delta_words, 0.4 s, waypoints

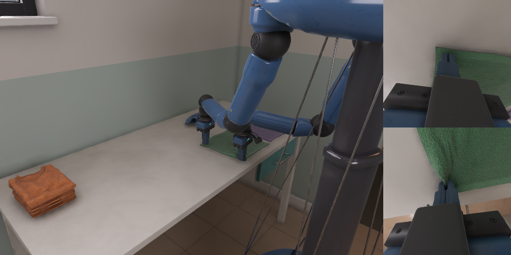R 256 669 1184, 4 100 5, 66 -7 75, 4. L 87 662 1334, 2 100 2, 62 -2 78, 2. Base. Camera 1484, 1 40 92, 100 -2 0

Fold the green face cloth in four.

R right 1 down 4 away 1 tipaway 0 close 4 L right 2 up 4 away 2 tipnear 1 tipleft 1 open 28 B500500500
